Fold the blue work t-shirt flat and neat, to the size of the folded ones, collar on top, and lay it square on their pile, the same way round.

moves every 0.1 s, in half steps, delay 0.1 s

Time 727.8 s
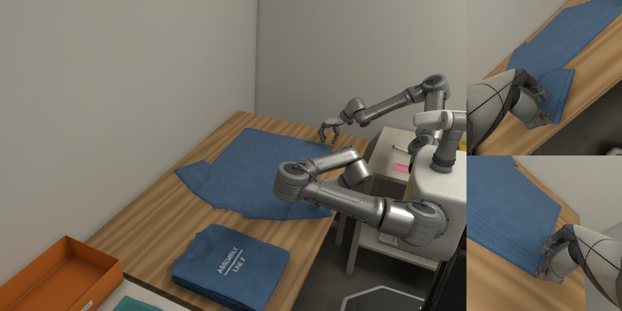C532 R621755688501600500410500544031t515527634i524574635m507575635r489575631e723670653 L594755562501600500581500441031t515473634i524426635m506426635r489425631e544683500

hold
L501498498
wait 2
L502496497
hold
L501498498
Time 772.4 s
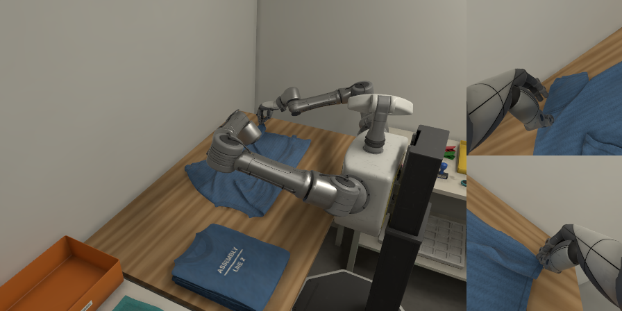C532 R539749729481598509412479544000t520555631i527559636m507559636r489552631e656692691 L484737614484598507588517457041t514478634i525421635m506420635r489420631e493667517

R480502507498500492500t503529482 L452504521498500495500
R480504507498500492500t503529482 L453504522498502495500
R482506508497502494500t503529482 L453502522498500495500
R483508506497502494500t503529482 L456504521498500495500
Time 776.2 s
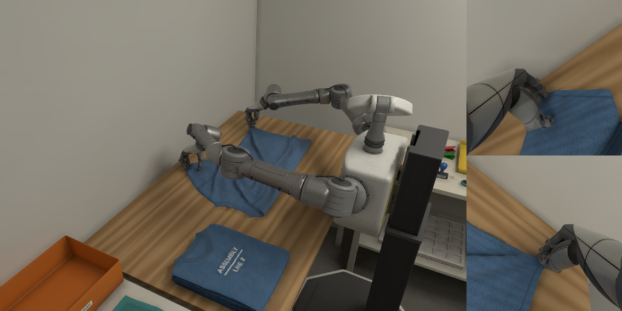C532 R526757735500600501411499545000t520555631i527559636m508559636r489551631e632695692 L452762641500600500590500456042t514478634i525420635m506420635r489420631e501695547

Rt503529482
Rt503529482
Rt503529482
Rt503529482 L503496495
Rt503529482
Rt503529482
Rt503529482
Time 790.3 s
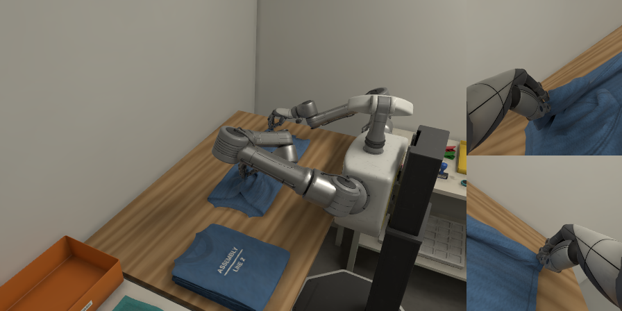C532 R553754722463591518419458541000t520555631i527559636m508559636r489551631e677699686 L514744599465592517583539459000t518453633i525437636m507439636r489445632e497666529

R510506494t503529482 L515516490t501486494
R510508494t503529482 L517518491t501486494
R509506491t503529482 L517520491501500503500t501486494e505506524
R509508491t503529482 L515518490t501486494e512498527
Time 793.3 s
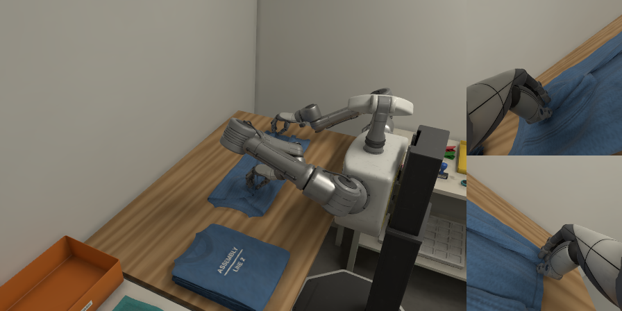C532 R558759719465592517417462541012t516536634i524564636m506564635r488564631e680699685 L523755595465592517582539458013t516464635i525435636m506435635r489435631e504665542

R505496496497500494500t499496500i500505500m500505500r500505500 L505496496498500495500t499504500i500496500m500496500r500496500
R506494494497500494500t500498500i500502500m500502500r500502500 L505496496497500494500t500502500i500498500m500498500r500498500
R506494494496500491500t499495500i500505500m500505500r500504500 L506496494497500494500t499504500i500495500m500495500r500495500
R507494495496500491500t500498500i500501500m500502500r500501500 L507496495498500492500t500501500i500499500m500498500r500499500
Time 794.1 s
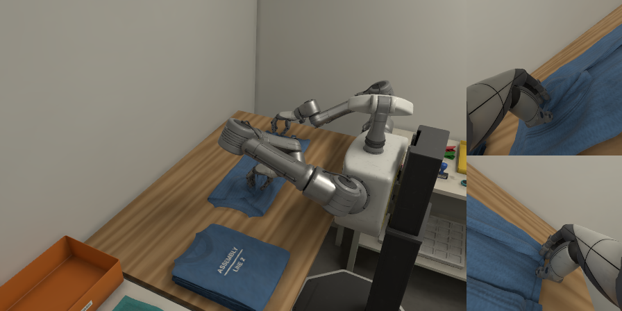C532 R561758718476597511414474543029t515528635i525573636m506573635r488574631e678690685 L526755593475596512586528457029t515472634i525427636m506427635r489426631e502663538

R514496492498500492500 L517498491496500491500t500501500
R515496490496500491500 L520498488498500492500
R515496490496500491500 L521498487496500491500
R515496490497500494500 L522498485496500491500
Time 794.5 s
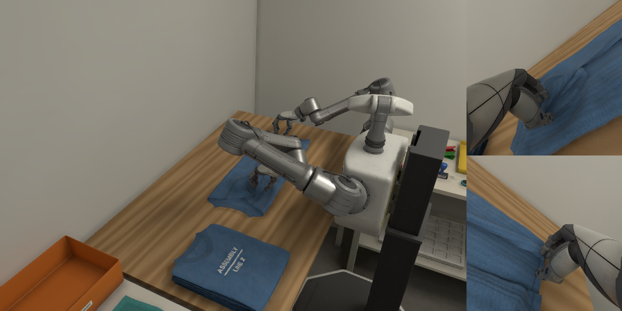C532 R564758717483598508412481544031t515527635i525574636m506574635r488575631e678686685 L530754591481598509587521456031t515473634i525426636m507426635r489425632e502663537

R518496489497500494500 L524498486496500491500
R518496489497500494500 L523498488495500493500
R517496491497500494500 L521498487497500494500
R515496490497500494500 L520498488497500494500
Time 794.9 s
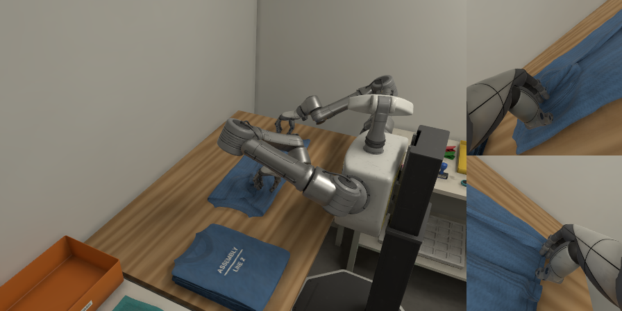C532 R568758715487599506411486544031t515527635i525574636m506574635r488575631e679683684 L535754589487599506588514455031t515473634i525426636m507426635r489425632e502663536

R512494491498500495500 L517498491497500494500
R511490492498500495500 L514494492498500495500
R510484494498500495500 L512488491498500495500
R510476494498500495500 L511480492497500496500
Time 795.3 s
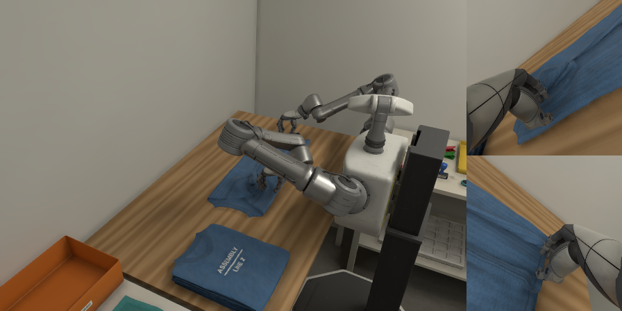C532 R570757713491600504411491544031t515527635i525574636m506574635r488575631e680680683 L538753587492600504589509455031t515473634i525426636m507426635r489425632e502663536

R509470491497500496500 L511476492497500496500
R509468491497500496500 L508474493
R508466493 L505474496499500497500
R508466493499500497500 L502472497498500495500
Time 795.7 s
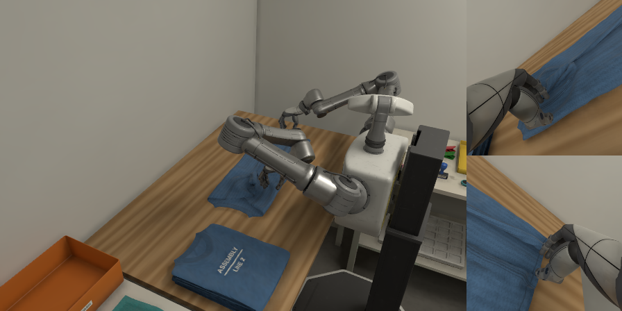C532 R572751712494600502411494544031t515527635i525574636m506574635r488575631e681677681 L540748586494600503589507455031t515473634i525426636m507426635r489425632e502659534

R510468494499500497500 L501472498
R510470494499500497500 L501472498499500497500
R508470493497500496500 L501472498e504478484
R508468493 L500470500499500497500
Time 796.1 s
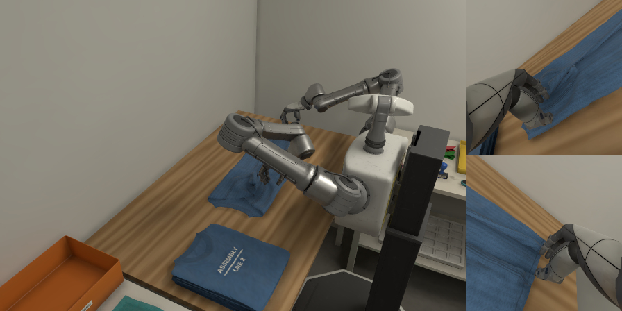C532 R574745711496600501411496545031t515527635i525574636m506574635r488575631e683673679 L541743586497600502589504455031t515473634i525426636m507426635r489425632e502656530

R509468491499500497500 L500470500
R509470491 L498472499499500497500
R508470493499500497500 L498472499
R508470493 L500470500498500499500
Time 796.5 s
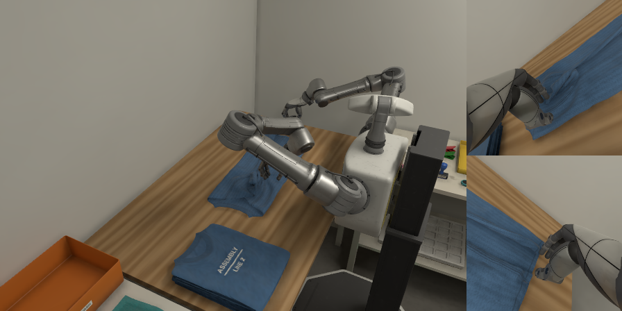C532 R576739710498600500410498545031t515527635i525574636m506574635r488575631e684670678 L540737586498600501589502455031t515473634i525426636m507426635r489425632e503651526

R508472493 L500472500498500499500
R508474493499500497500 L498474499499500497500
R507474495 L497476501
R505480496 L500482500
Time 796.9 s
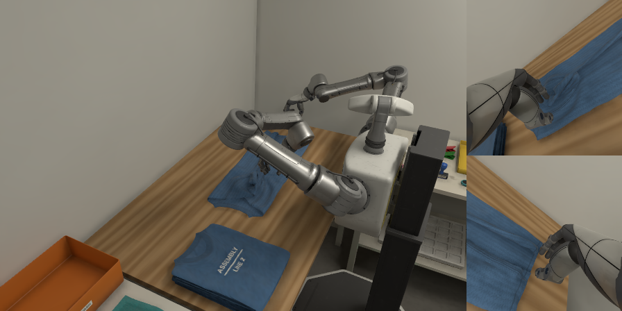C532 R578733709500600500410500545031t515527635i525574636m506574635r488575631e686668676 L540731587500600500589500455031t515473634i525426636m507426635r489425632e503648523

L500490500
hold
hold
hold
hold
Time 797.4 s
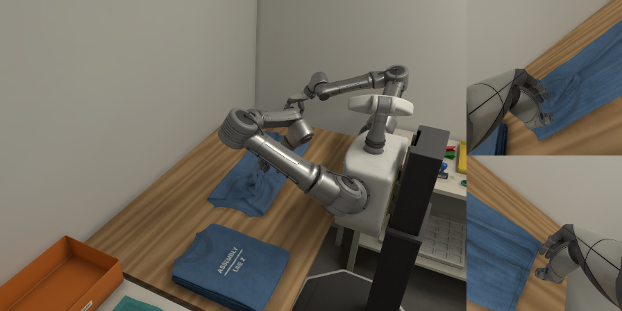C532 R578732709500600500411500545031t515527635i525574636m506574635r488575631e686667675 L540729587500600500589500455031t515473634i525426636m507426635r489425632e503647522

hold
hold
L499500497
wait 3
R488502500499500497500 L491504504497500496500
R476508502497500494500 L480510512497500494500
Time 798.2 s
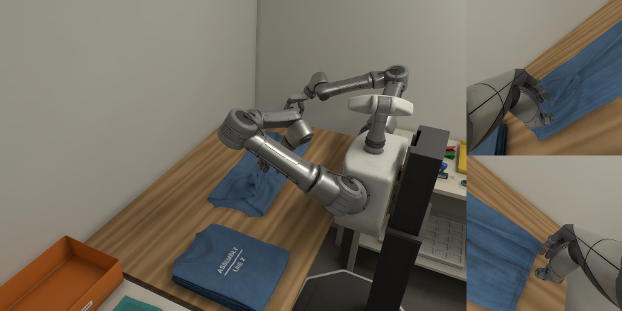C532 R578732709500600500411500545031t515527635i525574636m506574635r488575631e686667675 L540729587500600500589500455031t515473634i525426636m507426635r489425632e503647522

R467512502496500491500 L472514517498500492500
R467512502498500492500 L472514517498500492500
R468512500498500492500e456524526 L475514516496500491500
R468512500496500491500 L475514516496500491500
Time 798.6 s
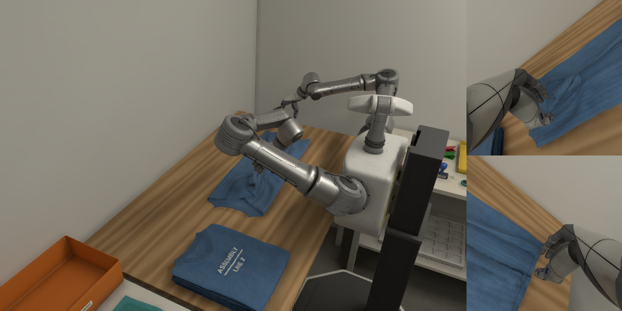C532 R571735710506600497411507545031t515527635i525574636m506574635r488575631e679674681 L534733591506600496589493455031t515473634i525426636m507426635r489425632e500652520

R466514504496500491500 L472514517498500492500
R466518504498500492500 L470516517498498492500
R466516504498500492500 L471518518496498491500
R467516502498500492500 L472518517496500491500
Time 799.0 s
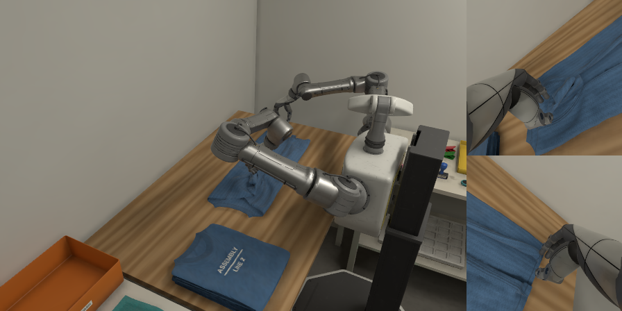C532 R564739711513599494411515544031t515527635i525574636m506574635r488575631e669679686 L528736596513599493589485456031t515473634i525426636m507426635r489425632e497657519

R469518503497500494500 L473518515497500494500
R469518501497500494500 L474518513497500494500
R471518502498500492500 L478518515498500492500
R476518502498500492500 L479520513498500492500e494520506
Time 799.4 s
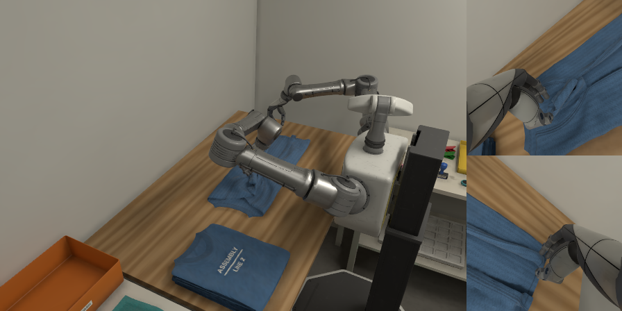C532 R557743712519598490413521544031t515527635i525574636m506574635r488575631e659684689 L522741599519598490587478457031t515473634i525426636m507426635r489425632e495662519

R478520502497500494500 L481522510498500495500
R481522501497500494500 L483522509498500495500
R483524502497500494500 L484526507497500494500
R483524502498500495500 L483528506497500494500
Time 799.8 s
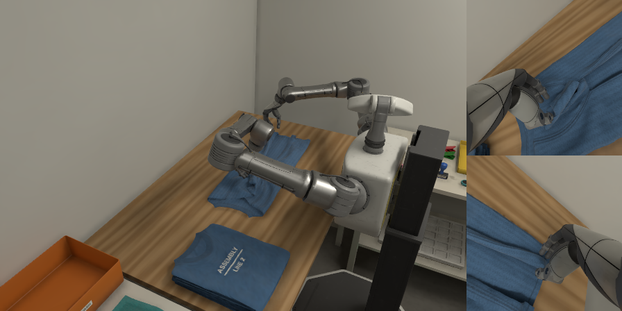C532 R553748713525596487414528543031t515527635i525574636m506574635r488575631e651688691 L518746602524596487586472457031t515473634i525426636m507426635r489425632e494667520

R484526500498500495500 L484528507498500495500
R487528499498500495500 L488528505498500495500
R488526500498500495500 L489526503498500495500
R491520500498500495500 L492522502
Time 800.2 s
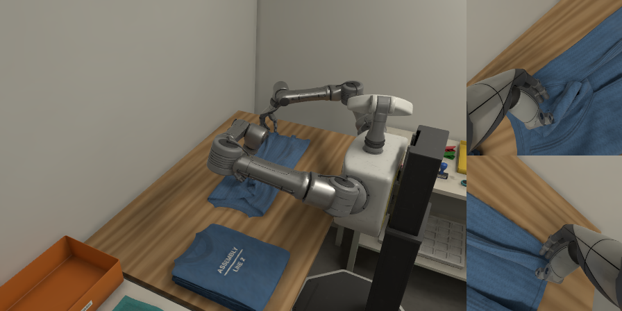C532 R549755714529595485415532542031t515527635i525574636m506574635r488575631e644692692 L515752604529595485585467458031t515473634i525426636m507426635r489425632e493672521

R494512499 L497514501499500497500
R501508498 L501508498
R506504497 L505504496
R507502495 L511502492
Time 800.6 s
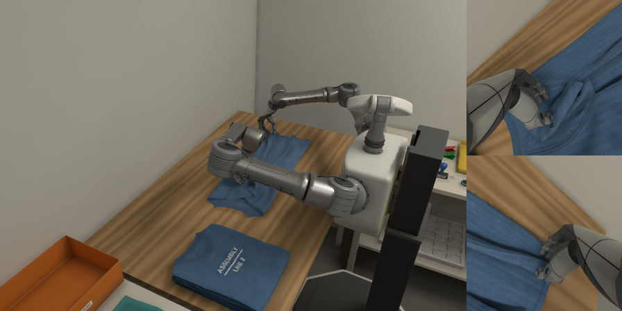C532 R549758714531594485416534542031t515527635i525574636m506574635r488575631e641694692 L515755604531594484584465458031t515473634i525426636m507426635r489425632e492675522

R511500492 L516502493
R514500492 L518500492
R514498492 L519500490
R512498491 L519500490
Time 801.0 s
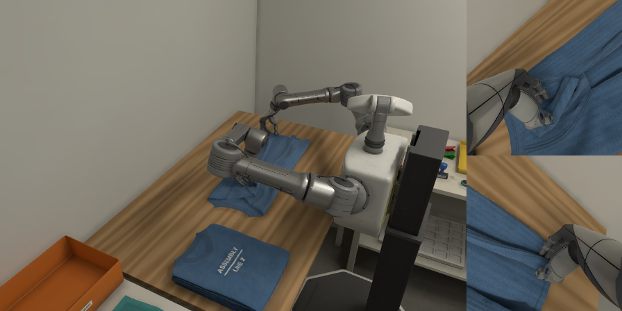C532 R551759713531594485416534542031t515527635i525574636m506574635r488575631e644694692 L518756603531594484584466458031t515473634i525426636m507426635r489425632e492675522

R513498489 L521500491
R516498488 L521498491
R518496489 L524498490
R519496487 L526498490
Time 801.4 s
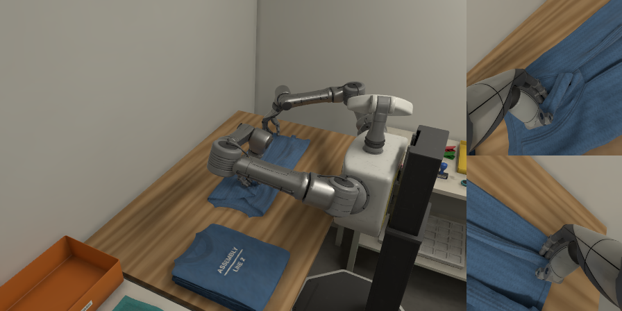C532 R554759711530594485416534542031t515527635i525574636m506574635r488575631e647693692 L522756602531594484584466458031t515473634i525426636m507426635r489425632e492675523

R520498488 L526498490
R520498488 L526498490
R519498487 L526498490
R519498486 L529500489
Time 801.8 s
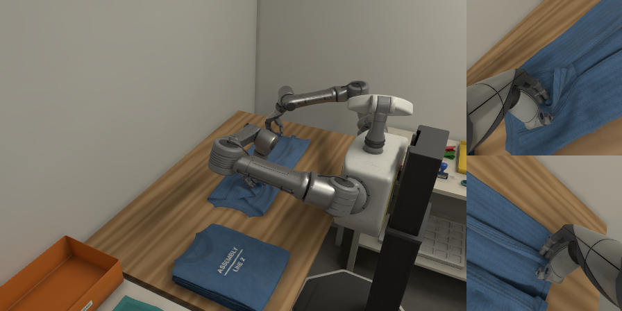C532 R558759709530594485416534542031t515527635i525574636m506574635r488575631e651692691 L528756600531594484584466458031t515473634i525426636m507426635r489425632e493674524

R521498487 L527498488
R521498487 L527498488
R520498488 L526498490
R520498488 L526500490
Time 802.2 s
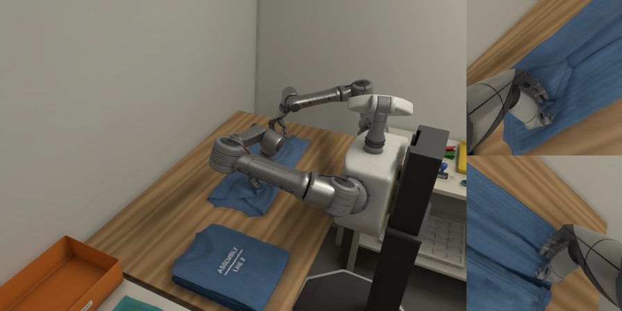C532 R562759707530594485416534542031t515527635i525574636m506574635r488575631e656690691 L534756598531594484584466458031t515473634i525426636m507426635r489425632e494673525

R520498488 L526500490
R518496489 L525498489
R518498489 L524498490
R517498491 L521498491
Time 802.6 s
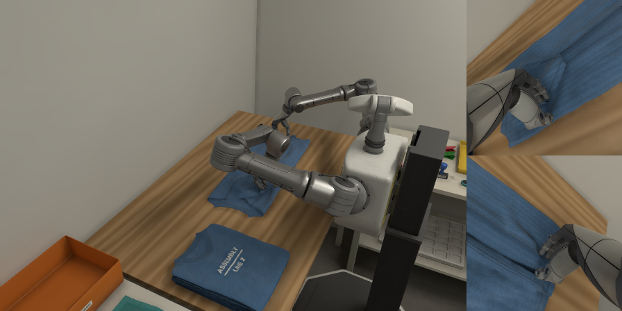C532 R566759705530594485416534542031t515527635i525574636m506574635r488575631e659688690 L539756596531594484584466458031t515473634i525426636m507426635r489425632e494673527

R516498493 L519498490
R513496493 L519498490
R512496495 L517498491
R512496495 L516498493
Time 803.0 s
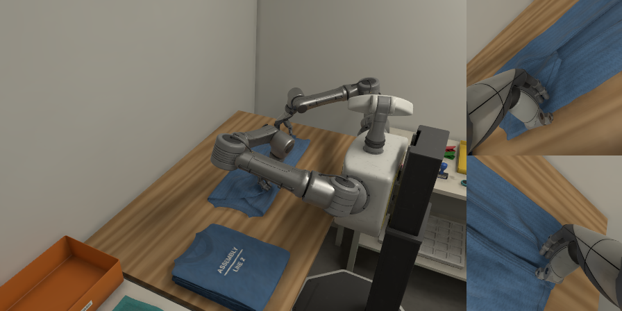C532 R569759704530594485416534542031t515527635i525574636m506574635r488575631e662687689 L544756594531594484584466458031t515473634i525426636m507426635r489425632e495673529

R510492494 L516494493502500501500e507490508
R510484494501500503500 L514488492503500504500
R509476496503500506500 L514480492503500506500
R509472496505500507500 L513476493503500506500
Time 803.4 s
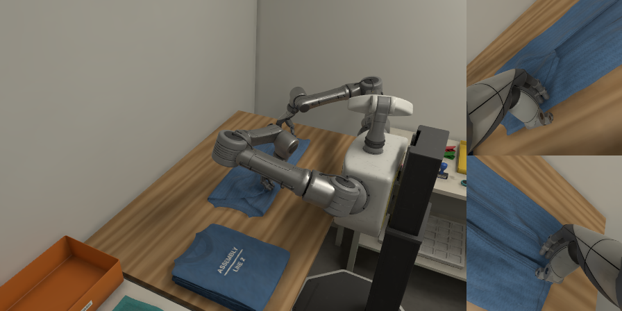C532 R571757703529595485415533542031t515527635i525574636m506574635r488575631e665685688 L546755593529595485585468458031t515473634i525426636m507426635r489425632e496670530

R507470495503498506500 L510474494503500506500
R506470497502500508500 L507476492503500506500
R506472497504500509500 L504476493503500506500
R511472497505500507500 L504476493504500509500
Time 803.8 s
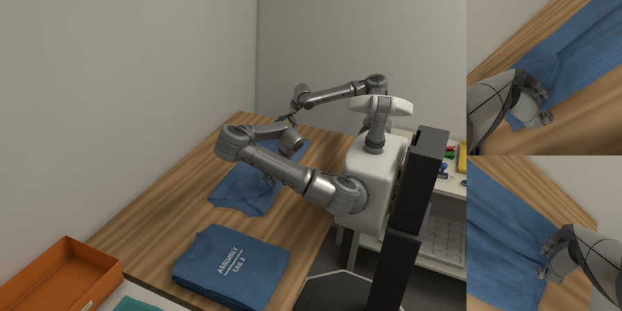C532 R573751703523597488414526543031t515527635i525574636m506574635r488575631e670682687 L548750592524596488586473457031t515473634i525426636m507426635r489425632e498665531

R508472498503500506500 L502474492504500509500
R507474499504500509500 L501474494504500509500
R507474499504500509500 L501474494504500509500
R509474500504500509500 L501474494504500509500
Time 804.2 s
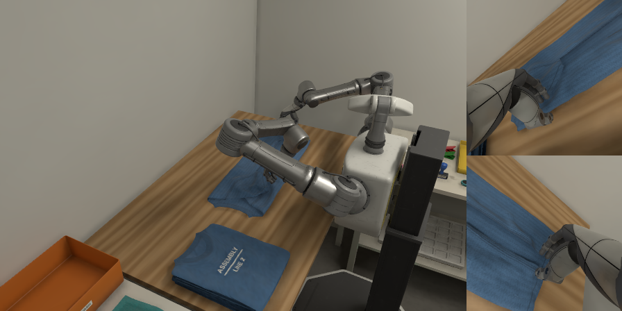C532 R574746703517598492412519544031t515527635i525574636m506574635r488575631e674678684 L548744591517598491588481456031t515473634i525426636m506426635r489425632e500660531

R507476499504500509500 L501474494504500509500
R507476499504500509500 L501474494504500509500
R507476499504500509500 L500474496504500509500
R506478501504500509500 L500474496505500507500
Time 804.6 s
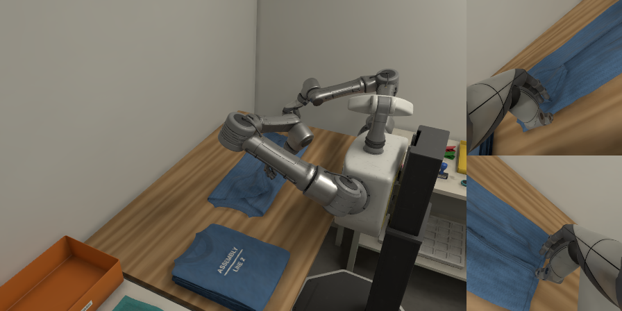C532 R575741704511599495411512544031t515527635i525574636m506574635r488575631e679674681 L548739591511599494589488456031t515473634i525426636m506426635r489425632e503655531

R506478501505500507500 L500476496505500507500
R504480500505500507500 L498478495502500508500
R503486499 L500486496502500505500
hold
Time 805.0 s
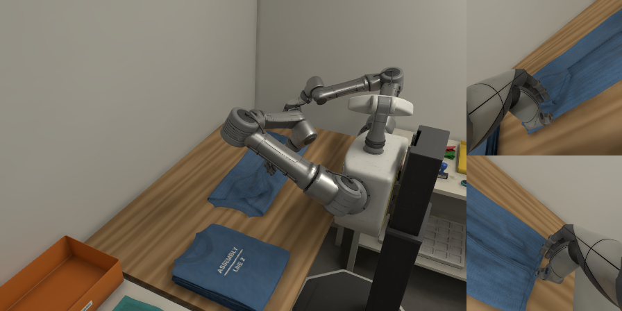C532 R576737705505600498410505544031t515527635i525574636m506574635r488575631e683671679 L547734590505600497589494456031t515473634i525426636m507426635r489425632e505651531

hold
hold
R502498497
hold
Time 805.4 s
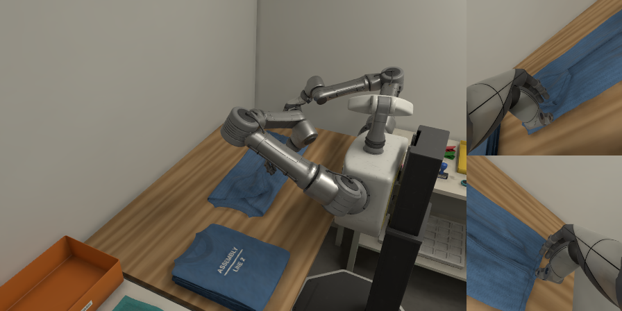C532 R576737705505600498410505544031t515527635i525574636m506574635r488575631e683671678 L547734590505600497589495456031t515473634i525426636m507426635r489425632e505650531

hold
R502498497
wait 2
R501498498
B500500499
B500497490
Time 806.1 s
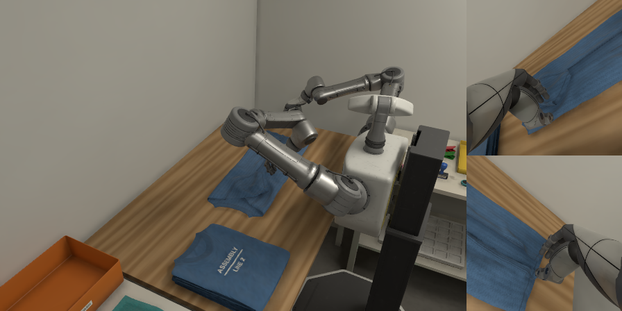C532 R576737704505600498411505544031t515527635i525574636m506574635r488575631e683671678 L547734590505600497589495456031t515473634i525426636m507426635r489425632e505650531

B501491475
B501485458
B501480445
B502477438
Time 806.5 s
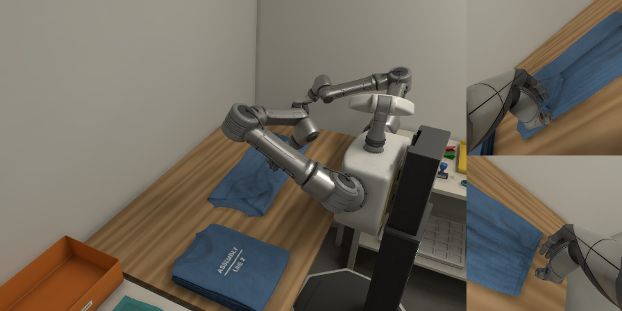C532 R590736711505600498414506551031t515527635i525574636m506574635r488575631e695671677 L553734599505600497586494449031t515473634i525426636m506426635r489425632e507650543

B502476436
B501478439
B501482447
B501487461
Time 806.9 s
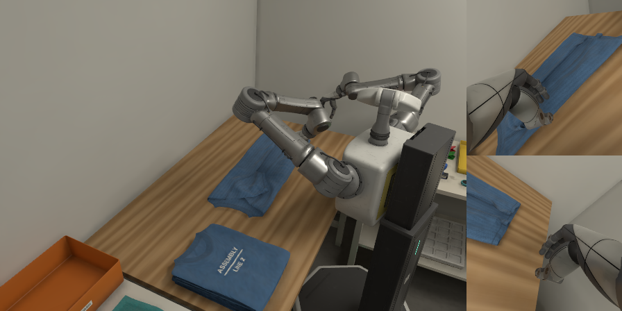C532 R629737725504600496425505566031t515527635i525574636m506574635r488575631e726670671 L572734622504600496575494434031t515473634i525426636m506426635r489425632e516650575

B501493478
hold
hold
hold
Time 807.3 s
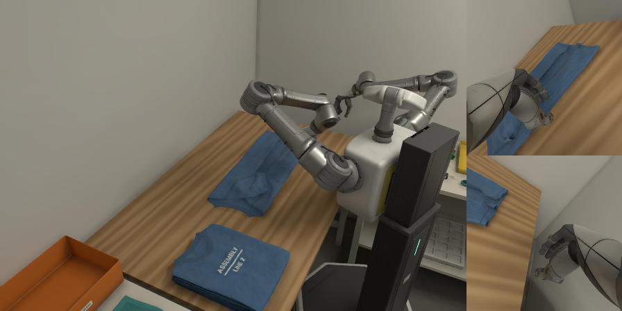C532 R645737728504600496430505571031t515527635i525574636m506574635r488575631e737671667 L580734629503600496570495428031t515473634i525426636m506426635r489425632e520650587

hold
hold
hold
hold
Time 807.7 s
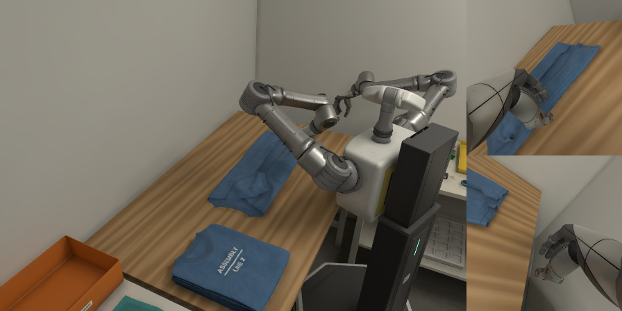C532 R645737727504600496430505571031t515527635i525574636m506574635r488575631e737671667 L580734629504600496570495429031t515473634i525426636m506426635r489425632e520650587

hold
hold
L505502496497498496500
R501498498 L512506491494494490500e496508503
